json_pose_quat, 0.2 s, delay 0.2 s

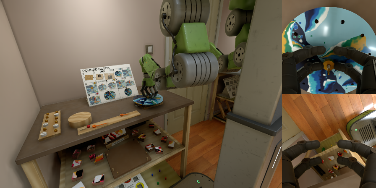R 369 -416 925, 0 0 -100, -86 51 0, 30, tips 18 -23 131, 18 23 131, -18 23 131, -18 -23 131. L 465 67 879, 2 -7 -100, -98 -21 0, 12, tips 18 15 130, 18 -14 130, -18 -17 132, -18 17 132. Base. Camera -230 537 1211, 81 -47 -34, -51 -86 -5
{"right": {"position": [0.369, -0.416, 0.925], "rotation": [0.002, -0.497, 0.868, 0.000], "gripper": 0.030, "thumb": [0.018, -0.023, 0.131], "index": [0.018, 0.023, 0.131], "middle": [-0.018, 0.023, 0.131], "ring": [-0.018, -0.023, 0.131]}, "left": {"position": [0.465, 0.067, 0.879], "rotation": [0.022, 0.778, -0.627, 0.028], "gripper": 0.012, "thumb": [0.018, 0.015, 0.130], "index": [0.018, -0.014, 0.130], "middle": [-0.018, -0.017, 0.132], "ring": [-0.018, 0.017, 0.132]}, "base": [0.000, 0.000, 0.000]}

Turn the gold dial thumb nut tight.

{"right": {"rotation": [0.001, -0.496, 0.868, 0.000], "index": [0.018, 0.023, 0.130], "middle": [-0.018, 0.023, 0.130], "ring": [-0.018, -0.022, 0.131]}, "left": {"position": [0.451, 0.069, 0.878], "rotation": [0.030, 0.460, -0.887, 0.017], "thumb": [0.018, 0.014, 0.131], "index": [0.018, -0.014, 0.131], "middle": [-0.018, -0.007, 0.127], "ring": [-0.018, 0.008, 0.128]}}
